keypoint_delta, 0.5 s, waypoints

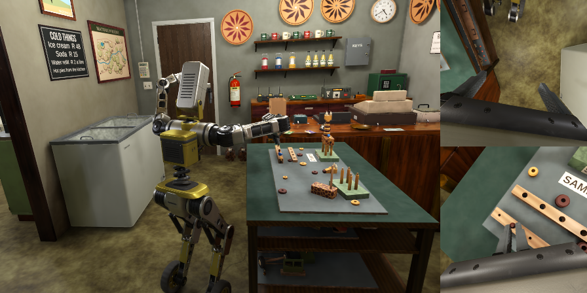R 361 546 1764, 38 86 33, 67 0 -75, 10. L -131 267 1908, 0 100 0, -86 0 52, 110. Base. Camera 635, -1 30 95, 100 5 0

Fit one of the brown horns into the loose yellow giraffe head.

R595499342509499490495499504 L500500500 B500500500
